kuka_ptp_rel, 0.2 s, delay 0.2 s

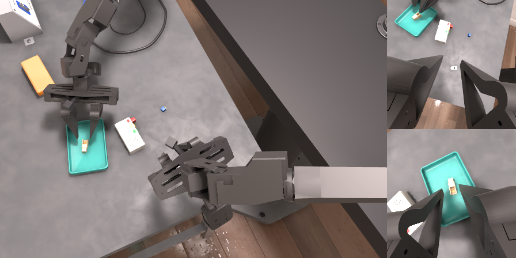R joints 27 49 69 36 32 122, 603 -121 817, 35 53 -78, 85 -52 2, 26. L joints 36 34 76 39 51 107, 471 52 915, 2 -63 -78, -100 -3 0, 30. Camera 603 287 1623, -25 -34 -91, -86 50 5

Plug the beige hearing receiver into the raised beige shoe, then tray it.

R: PTP_REL {A1 -0.74, A2 -4.04, A3 2.71, A4 -0.67, A5 1.33, A6 0.39}
